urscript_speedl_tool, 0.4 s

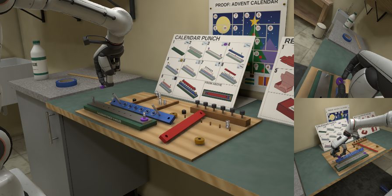R -180 271 1127, -2 100 5, -45 -5 89, 6, tips 25 46 155, 25 83 157, 9 64 90, -14 60 80, -31 59 72. Base. Camera 1229, -1 28 96, 100 5 0

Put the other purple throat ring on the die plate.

speedl(in_tool([0.095, 0.055, 0.072, 0.00, 0.00, 0.00]), a=5)
rq_move(255)
set_thumb([0.000, 0.000, 0.000])
set_index([0.000, 0.000, 0.000])
set_middle([0.000, 0.000, 0.000])
set_ring([0.000, 0.000, 0.000])
set_little([0.000, 0.000, 0.000])
set_base([0.000, 0.000, 0.000])
